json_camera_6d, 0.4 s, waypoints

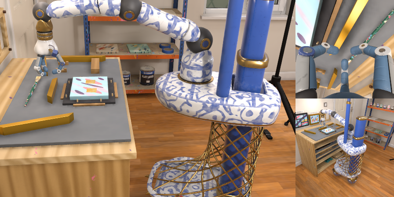R -409 -102 1345, -5 89 44, -99 0 -13, 30, tips 0 -23 133, 19 12 133, -20 12 133. Base. Camera 1391, 3 -90 -43
{"arm": {"position": [-0.409, -0.102, 1.345], "rotation": [0.115, 0.448, -0.887, -0.992, 0.004, -0.126], "gripper": 0.030, "thumb": [0.000, -0.023, 0.133], "index": [0.019, 0.012, 0.133], "middle": [-0.020, 0.012, 0.133]}, "base": [0.000, 0.000, 0.000]}

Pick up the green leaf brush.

{"arm": {"position": [-0.410, -0.101, 1.345], "rotation": [0.115, 0.447, -0.887, -0.992, 0.004, -0.126], "gripper": 0.030, "thumb": [0.000, -0.023, 0.133], "index": [0.020, 0.012, 0.132], "middle": [-0.021, 0.012, 0.132]}, "base": [0.061, -0.004, 0.001]}
